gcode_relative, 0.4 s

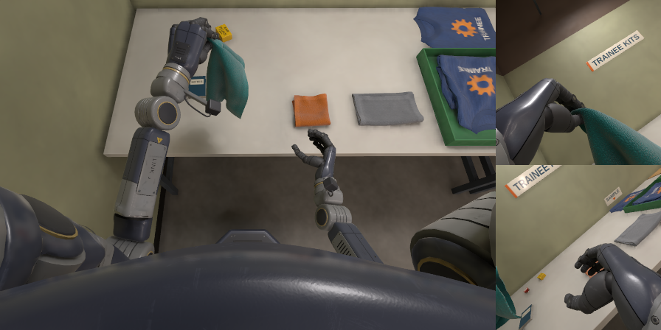R 414 -166 210, 74 62 -26, 66 -75 9, 50, tips 16 15 124, 21 79 125, 4 80 125, -13 81 122, -27 82 109. L 576 87 426, 80 -28 -53, -50 17 -85, 0, tips 14 -41 125, 24 -53 127, 5 -53 126, -13 -47 121, -28 -49 110. Base. Head 0 69. Camera 88 0 855, 36 0 -93, 0 -100 0

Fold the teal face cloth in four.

T1 G91 G1 X-0.3 Y-0.2 Z0.1 A0.0 B0.0 C0.0 S49.7
T2 G91 G1 X1.1 Y-1.0 Z0.5 A0.1 B-0.2 C-0.3 S0.0
